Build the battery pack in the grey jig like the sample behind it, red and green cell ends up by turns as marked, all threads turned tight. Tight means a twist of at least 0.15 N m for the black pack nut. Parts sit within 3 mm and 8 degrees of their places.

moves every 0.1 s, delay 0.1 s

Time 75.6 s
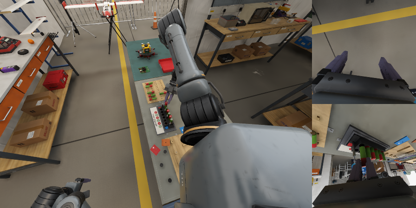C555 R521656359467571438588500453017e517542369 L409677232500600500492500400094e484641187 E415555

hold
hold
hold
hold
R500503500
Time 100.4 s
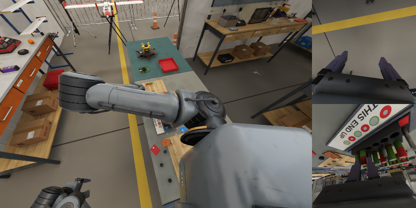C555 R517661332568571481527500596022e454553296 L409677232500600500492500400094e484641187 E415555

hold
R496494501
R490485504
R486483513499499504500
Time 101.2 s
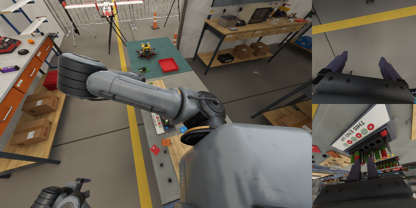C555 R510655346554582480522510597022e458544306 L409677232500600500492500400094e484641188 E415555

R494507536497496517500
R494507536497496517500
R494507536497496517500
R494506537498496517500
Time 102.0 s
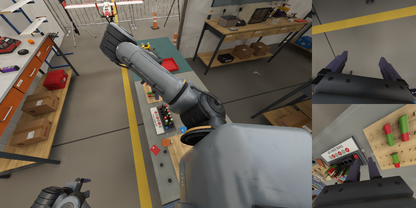C555 R504661379509597476499524597027e475543342 L409677232500600500492500400094e484641187 E415555

R494505536499496518500e538502540
R494505537500495517500e539507537
R493504536500495517500e541509534
R493503536500496517500
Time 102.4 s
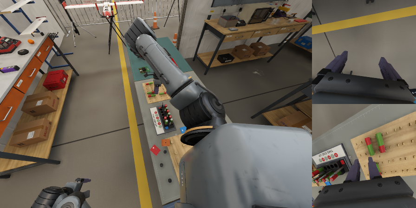C555 R501663395486596475486523596027e492546359 L409678232500600500492500400094e484641187 E415555

R493504537501496517500
R493504536501496518500
R493503536501496518500
R493503536502496518500
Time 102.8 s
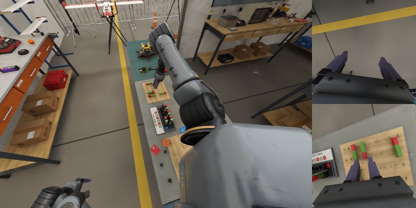C555 R498664411463589474474517595027e514555371 L409677232500600500492500400094e484641187 E415555

R493503536503496518500
R493503537503497517500
R493502537503497517500
R496501532502498515500
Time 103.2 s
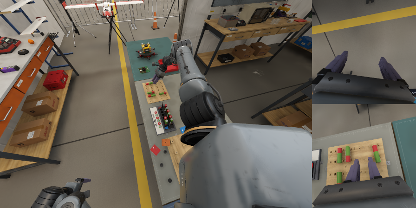C555 R495666427443578474465505593027e541576376 L409677232500600500492500400094e484641187 E415555

R497501523501499511500e523543493
R496500513501499507500e505529495
R495500507e499516497
Re499505499
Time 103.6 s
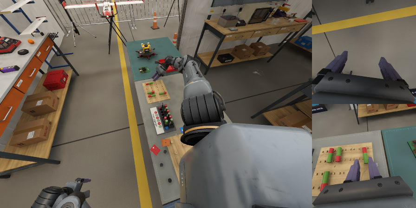C555 R494666434434571474463500593027e547589373 L409678232500600500492500400094e484641188 E415555

hold
R500499501
hold
R499500501500500501500
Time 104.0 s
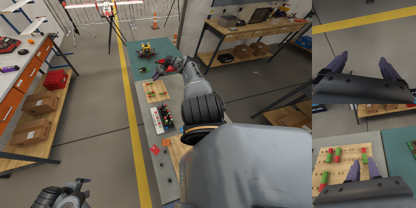C555 R494666434435571474463500593027e546589373 L409677232500600500492500400094e484641187 E415555

hold
hold
hold
R496510498
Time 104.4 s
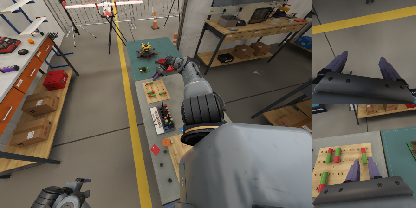C555 R494666434434570474463500593027e546590373 L409677232500600500492500400094e484641187 E415555

R492520496
R491521496
R492517497
R496509499
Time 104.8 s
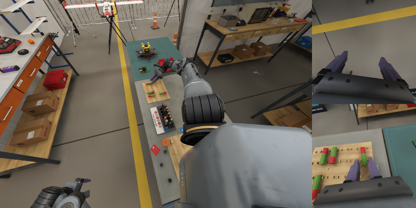C555 R491674433434570474463500593027e545592373 L409677232500600500492500400094e484641187 E415555

R499503500
hold
R500500500501501500473
hold
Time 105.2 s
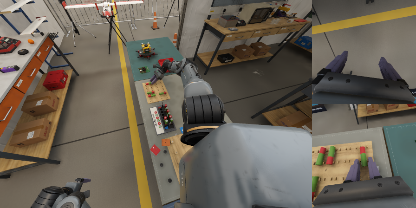C555 R490675432434571475464499593027e545592373 L409677232500600500492500400094e484641187 E415555

R500499500500500500500
hold
R500500500
hold
hold
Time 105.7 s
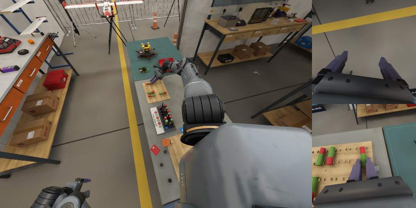C555 R490675432434571475464499593017e545592373 L409677232500600500492500400094e484641187 E415555

hold
R500487500
R501475498500500498500
R503473489498501492500
R504478476495503488500
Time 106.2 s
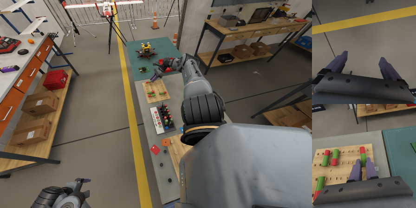C555 R491668432436573475464500593017e545587374 L409677232500600500492500400094e484641188 E415555

R505486467493505486500
R507493465493505484500e461445497
R508495466494505483500e461453493
R509495468495505483500
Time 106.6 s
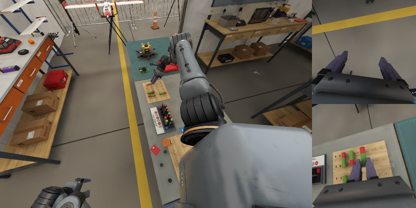C555 R494662416454584472475518595017e527557374 L409677231500600500492500400094e484641187 E415555

R509496468495505482500
R508496467495505483500
R509495467496506483500
R509495467497506483500
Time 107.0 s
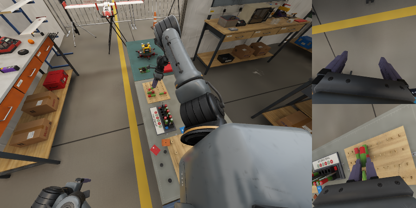C555 R498660402474592470489529595017e509544367 L409678232500600500492500400094e484641187 E415555

R508495467497506483500
R507495468497506483500
R507494468497506482500
R508494468498506482500
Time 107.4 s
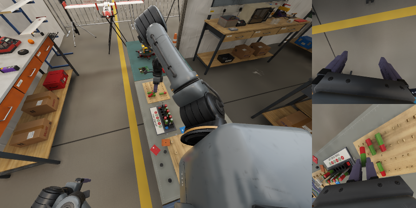C555 R501658387496594467507533594017e494537356 L409678232500600500492500400094e484641187 E415555

R508494468499506483500
R508494468499506483500
R508493468499505483500
R508493468500505483500
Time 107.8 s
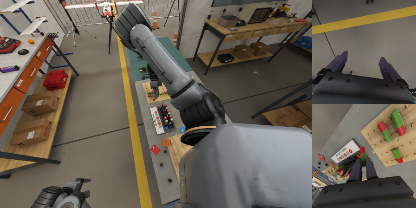C555 R505655373517592466523530593017e481534344 L409678232500600500492500400094e484641187 E415555

R507493467500506483500
R507493467501506482500
R508493468501506482500
R508493468502505483500
